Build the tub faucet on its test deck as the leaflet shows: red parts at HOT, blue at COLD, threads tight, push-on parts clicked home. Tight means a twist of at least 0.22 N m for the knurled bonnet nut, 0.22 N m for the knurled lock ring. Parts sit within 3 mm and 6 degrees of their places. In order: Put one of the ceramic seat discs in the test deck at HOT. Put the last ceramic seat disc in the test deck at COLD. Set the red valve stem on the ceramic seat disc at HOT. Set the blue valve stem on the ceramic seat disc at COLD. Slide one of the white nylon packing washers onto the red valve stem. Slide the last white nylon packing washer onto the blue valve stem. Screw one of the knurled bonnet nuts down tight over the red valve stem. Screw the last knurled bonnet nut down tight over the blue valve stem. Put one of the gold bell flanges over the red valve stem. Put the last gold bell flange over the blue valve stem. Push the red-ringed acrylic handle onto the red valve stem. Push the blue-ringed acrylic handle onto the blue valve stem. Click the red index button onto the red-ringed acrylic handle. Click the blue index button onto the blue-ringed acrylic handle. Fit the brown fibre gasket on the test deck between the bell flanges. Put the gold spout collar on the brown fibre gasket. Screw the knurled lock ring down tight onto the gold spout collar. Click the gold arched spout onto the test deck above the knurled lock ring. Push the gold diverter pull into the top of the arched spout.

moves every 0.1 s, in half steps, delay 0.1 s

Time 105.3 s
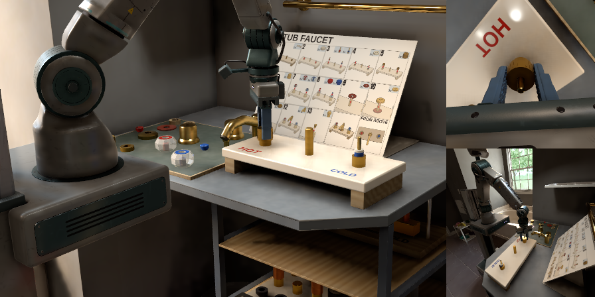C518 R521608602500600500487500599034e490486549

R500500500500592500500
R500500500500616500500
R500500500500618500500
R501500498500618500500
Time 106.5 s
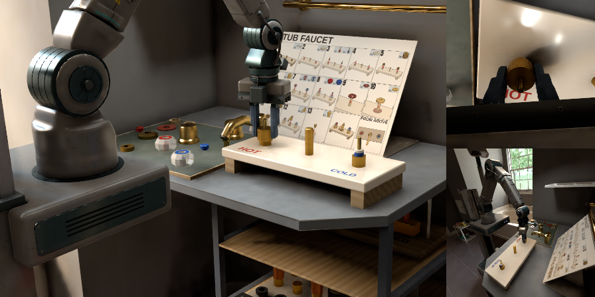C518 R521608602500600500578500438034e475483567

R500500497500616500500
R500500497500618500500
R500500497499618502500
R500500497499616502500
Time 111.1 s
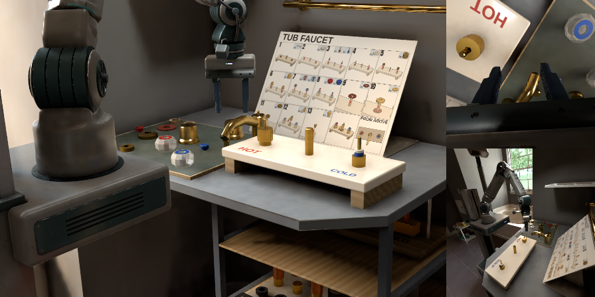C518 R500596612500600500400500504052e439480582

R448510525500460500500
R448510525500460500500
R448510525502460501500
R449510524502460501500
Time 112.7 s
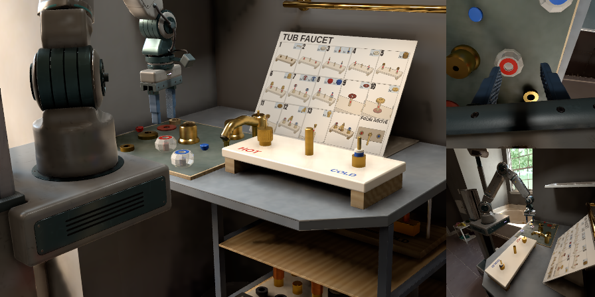C518 R458604633500600499456500410052e427480583

R449510524502460501500
R449512524500460500500
R448510525500460500500
R448510525500460500500
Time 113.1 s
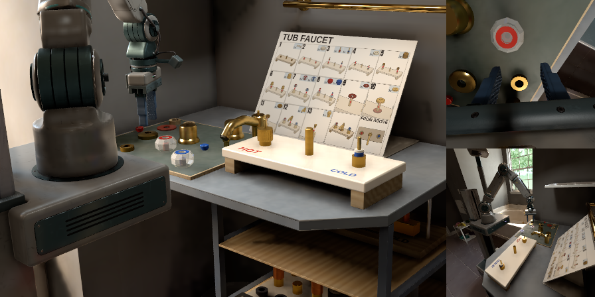C518 R447607638500600500483500401052e424482585

R450510525500460500500
R449510524500460500500
R449510526500460500500
R448510525502460501500
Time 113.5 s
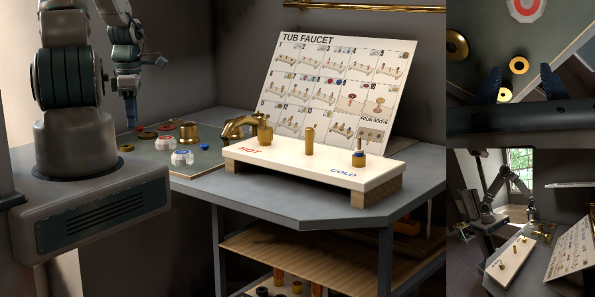C518 R437609643500600499512499401052e422484587

R448510525502460501500
R450512525500460500500
R450512525500460500500
R454512523500464500500
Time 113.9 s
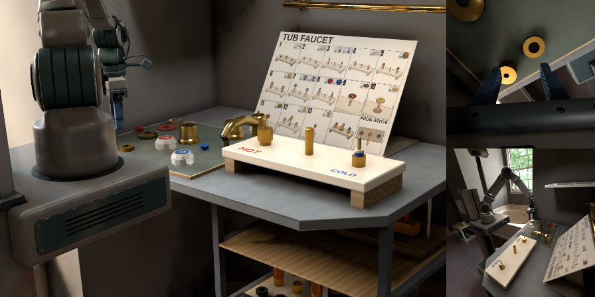C518 R427611649500600500540500408052e419487590

R467516517500472500500
R477520510500482500500e486518515
R489516504
R496506502502498501500
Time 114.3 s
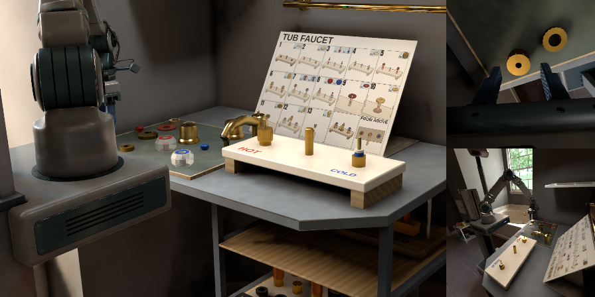C518 R421615651501600499553499415052e416490593

hold
hold
hold
hold
R503520500
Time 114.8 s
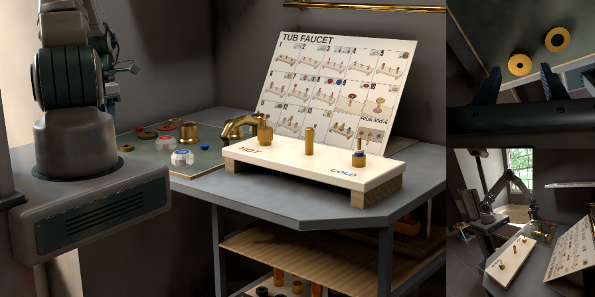C518 R421615651500600500552500415052e417490592

R502542501
R502550501
R500538500
R500520500
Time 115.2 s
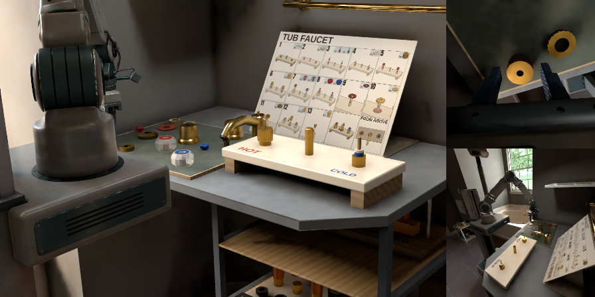C518 R422622652500600500552500415052e417495597

hold
R500500500
R501500498500500500460
R501500498500500500460
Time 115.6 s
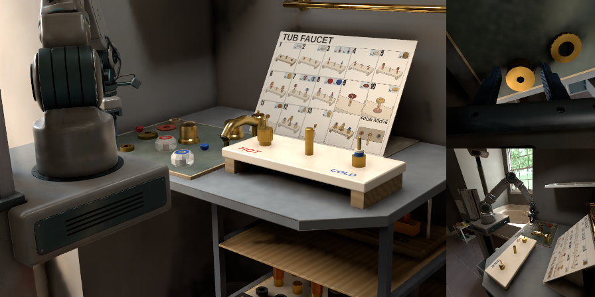C518 R422624652500600500552500415050e417496597

R500500500500500500465
hold
hold
hold
R511478493500496500500
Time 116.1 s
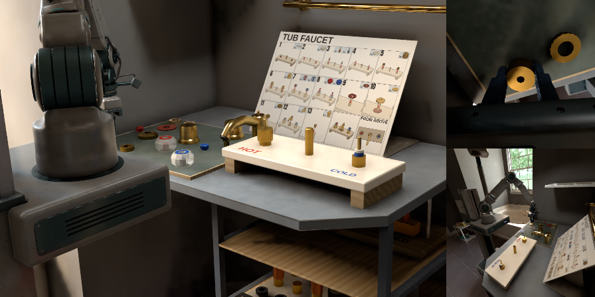C518 R422624652500600500552500415035e417496597

R525458484500490500500
R551456466500478500500
R574472451500468500500
R589480445500462500500
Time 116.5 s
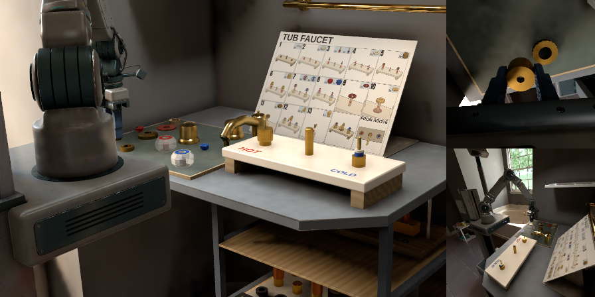C518 R431617646500600500564500423035e424488592

R590480443500460500500
R590480443498460499500
R588480442498460499500
R590480443498460499500
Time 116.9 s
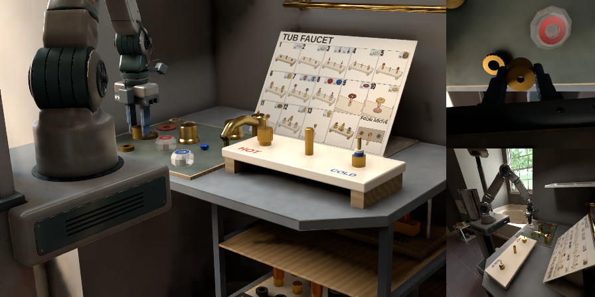C518 R449613634500600500583500444035e437482584

R590478443500460500500
R588480442500460500500
R588480442500460500500
R590480443500460500500
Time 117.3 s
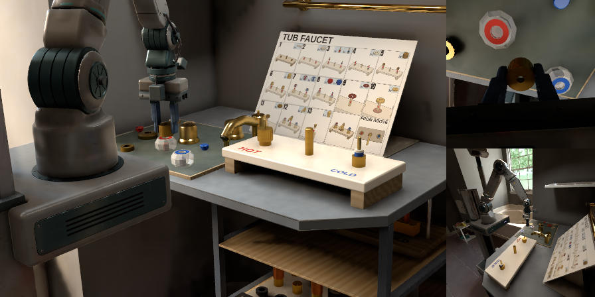C518 R467609622500600500595500470035e450477575

R590480443498462499500
R590480443498462499500
R587480443500460500500
R590480443500460500500
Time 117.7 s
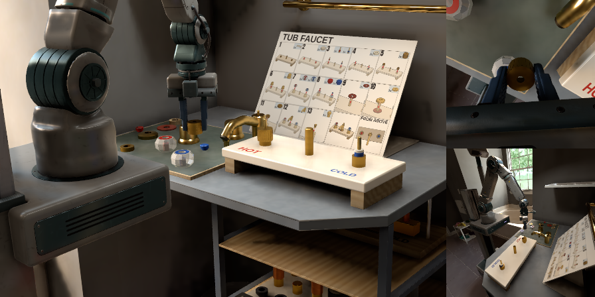C518 R485605610500600500600500497035e460474565

R590480443500460500500
R589480445500460500500
R589480445500460500500
R590480443498460499500
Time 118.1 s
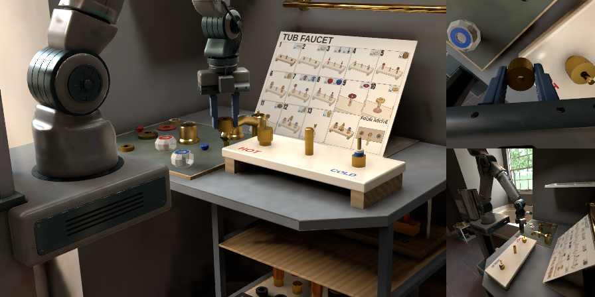C518 R503601599500600500597500525035e468474555

R590480443498460499500
R590480443500460500500
R588480442500460500500
R588480442501462498500
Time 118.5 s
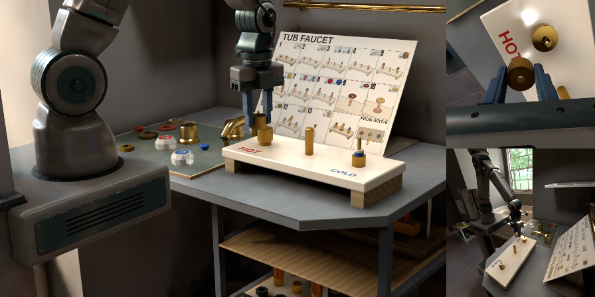C518 R521596587500600500586500552035e476474547

R589480445501462498500
R590480443500460500500
R590480443500460500500
R588482442500460500500
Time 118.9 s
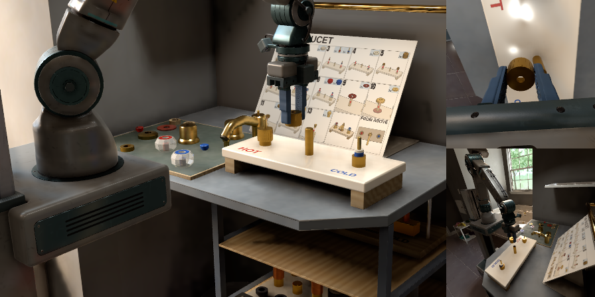C518 R539592575500600500568500573035e483477538

R589480445500460497500
R586482445500462497500
R579484450501464498500
R561496461500474500500
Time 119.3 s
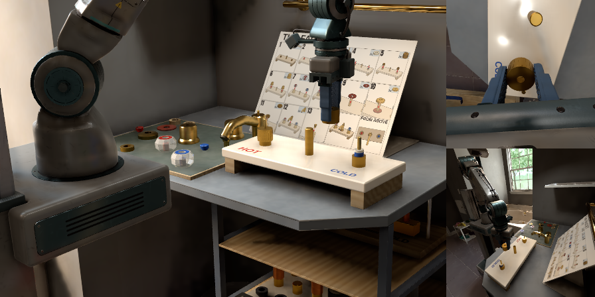C518 R557589564501600500546500589035e491482531

R538508477500484500500
R517510491500492500500
hold
hold
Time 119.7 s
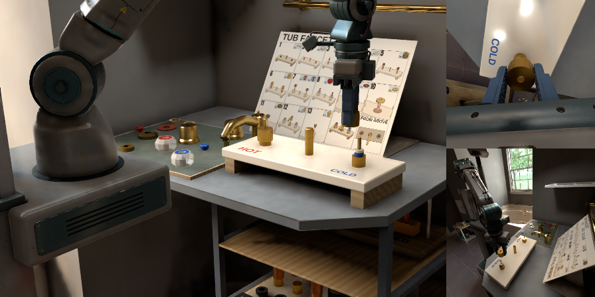C518 R562590561500600500539500592035e494485529

hold
R513510493
R525520484
R525534484
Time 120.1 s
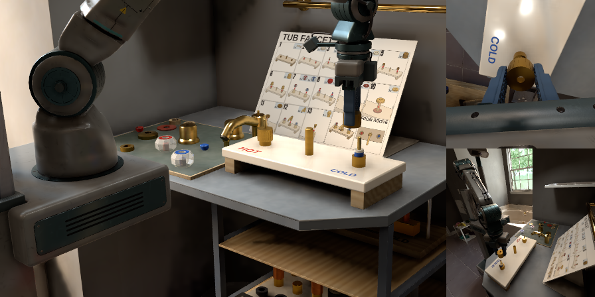C518 R564592559500600500539500592035e496487528

R513540493
R503542500
R500538500
R501530498
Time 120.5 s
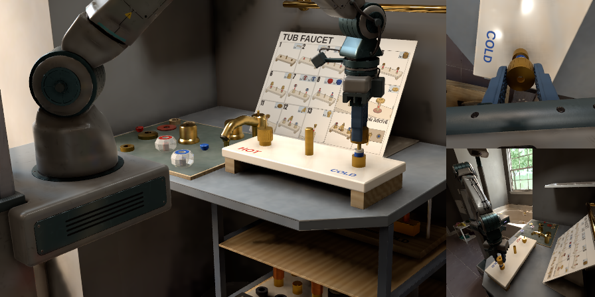C518 R566600558500600500539500592035e500491529

R500520500
R500510500
hold
hold
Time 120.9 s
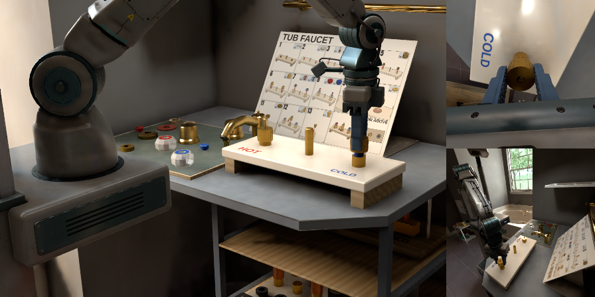C518 R566603558500600500539500592035e502492529

hold
R500510500
R500522500
R498524499
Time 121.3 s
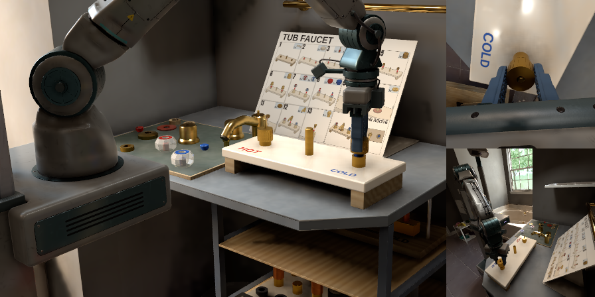C518 R566605558500600500539500592035e503493529

R500514500
R497510500
hold
hold
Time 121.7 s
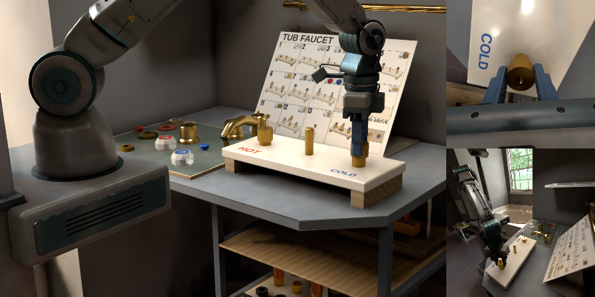C518 R566606558501600501539499592035e503493529

R497508500499520502500
R497506500499558502500
R499504502499588502500
R500498500499600502500
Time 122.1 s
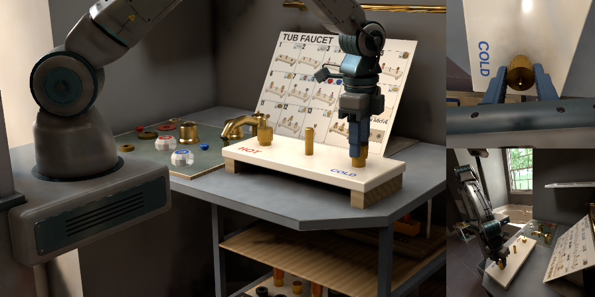C518 R566607558500600500568500573035e502493532

R500498500500600500500
R500500500500600500500
R499502502500600500500
R499502502500600500500
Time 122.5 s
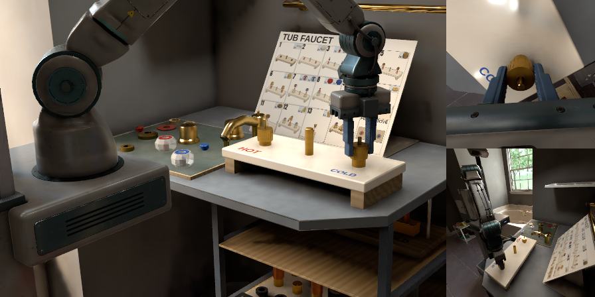C518 R566607558500600500599500511035e500492539

R500504500499600502500
R500504500499600502500
R500504500499598502500
R500504500500600500500
